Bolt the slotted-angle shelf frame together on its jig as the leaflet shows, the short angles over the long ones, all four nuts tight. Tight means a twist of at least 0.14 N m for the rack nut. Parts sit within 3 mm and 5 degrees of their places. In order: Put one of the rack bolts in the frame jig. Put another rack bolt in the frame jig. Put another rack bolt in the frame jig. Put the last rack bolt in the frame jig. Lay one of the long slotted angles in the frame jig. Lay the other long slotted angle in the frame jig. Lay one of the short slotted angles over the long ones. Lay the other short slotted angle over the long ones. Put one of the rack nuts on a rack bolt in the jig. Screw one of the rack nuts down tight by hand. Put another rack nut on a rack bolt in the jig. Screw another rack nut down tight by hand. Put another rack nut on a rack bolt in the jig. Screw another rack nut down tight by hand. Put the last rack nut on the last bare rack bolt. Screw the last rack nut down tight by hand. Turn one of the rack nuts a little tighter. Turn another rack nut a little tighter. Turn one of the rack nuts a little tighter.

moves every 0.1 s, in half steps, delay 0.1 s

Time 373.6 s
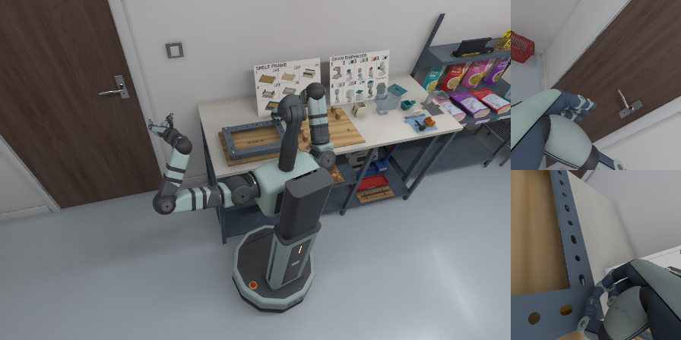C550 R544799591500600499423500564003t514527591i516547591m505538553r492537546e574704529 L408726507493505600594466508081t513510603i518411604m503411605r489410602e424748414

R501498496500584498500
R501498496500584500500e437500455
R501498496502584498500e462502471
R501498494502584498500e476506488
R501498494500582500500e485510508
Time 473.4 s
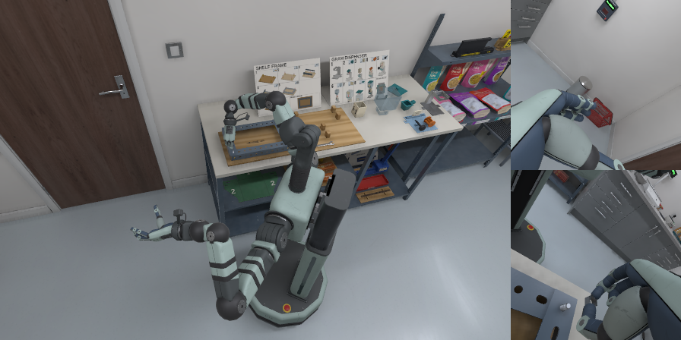C550 R482788527499600500492500400003t515527590i515549591m506537553r492536547e532713525 L417726383431505572566466567081t513510603i518411604m503411605r489410602e490748322

hold
R503518500
R506534500
R507538499
R506532500
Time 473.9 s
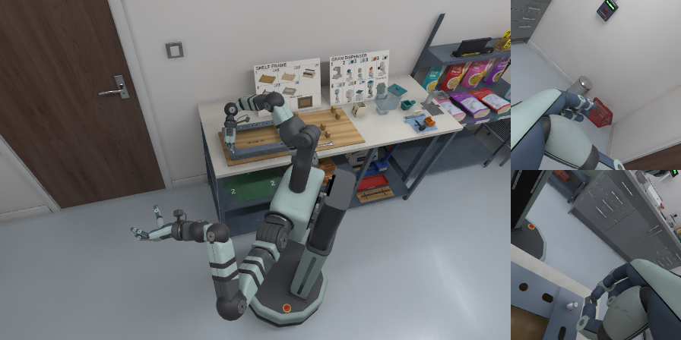C550 R482793527499600500492500400003t515527590i515549591m506537553r492536547e530714524 L417726383431505572566466567081t513510603i518411604m503411605r489410602e490748322

R506520500
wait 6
R503500500
hold
hold
R503506500
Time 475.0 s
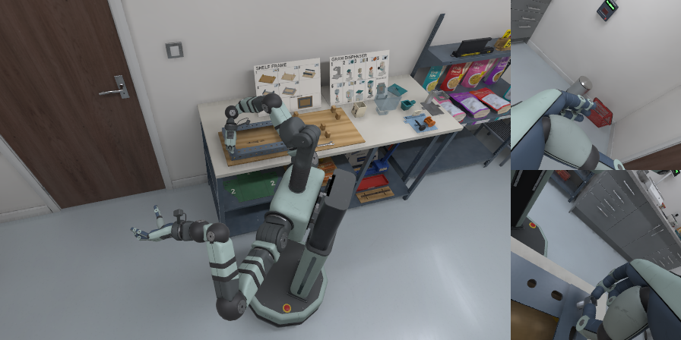C550 R483796527499600500492500400003t515527590i515549591m506537553r492536547e528715523 L417726383431505572566466567081t513510603i518411604m503411605r489410602e490748322

R500512500
R500516500
R503514500
R503510500
hold
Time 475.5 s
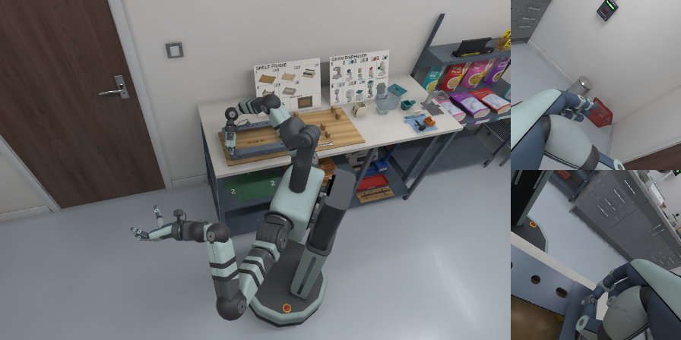C550 R482799527499600500492500400003t515527590i515549591m506537553r492536547e527716523 L417726383431505572567466567081t513510603i518411604m503411605r489410602e490748322

hold
R502500499500518500500t501507498i501494497m500501500r500501500
R502500499499538498500i501493496
R504500499499558498500t501508497
R504500499500574500500
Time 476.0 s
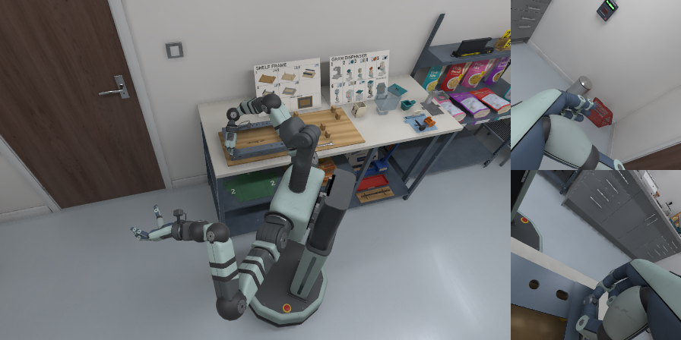C550 R482800527500600500478500402003t515527590i516548591m506538553r492536547e528714522 L417726383431505572567466567081t513510603i518411604m503411605r489410602e490748322

R503500497502582499500
R503500497502584499500
R503500497500584500500
R503500497501584502500
R502500496501584502500
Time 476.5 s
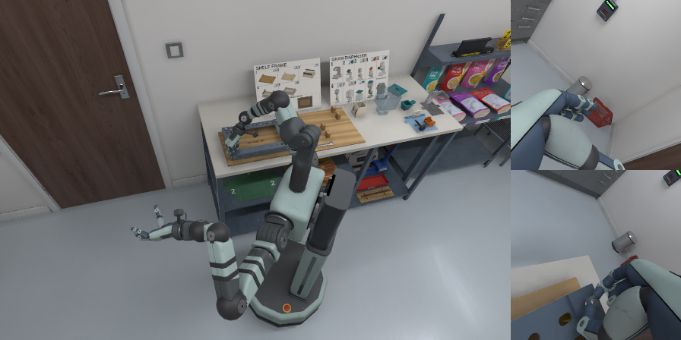C550 R483800528500600500414500448003t514527590i516547590m506538553r492537547e536702511 L417726384431505572567466567081t513510603i518411604m503411605r489410602e490748322

R502500496500584500500
R502500496500584500500
R502500496500584500500t503509497i501494498
R502500496500582500500
R502500496502584499500e481502401
